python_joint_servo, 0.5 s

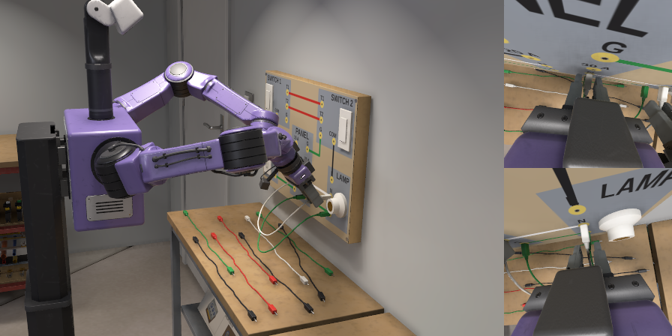R joints 111 39 68 105 48 74 -129, 607 -130 1047, 59 2 -80, 3 -100 0, 24. L joints 121 13 56 88 69 66 -120, 629 32 1064, 57 2 -82, 3 -100 0, 24. Torso joints 787. Camera -65 -1506 1563, 32 91 -27, 94 -33 2
right.servo_j([1.934, 0.687, 1.188, 1.836, 0.832, 1.287, -2.245])
right.gripper.move(0.024)
left.servo_j([2.119, 0.228, 0.983, 1.528, 1.210, 1.156, -2.101])
left.gripper.move(0.024)
torso.move(0.787)

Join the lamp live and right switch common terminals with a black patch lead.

right.servo_j([1.974, 0.699, 1.196, 1.860, 0.857, 1.317, -2.264])
left.servo_j([2.135, 0.235, 0.985, 1.553, 1.209, 1.165, -2.091])
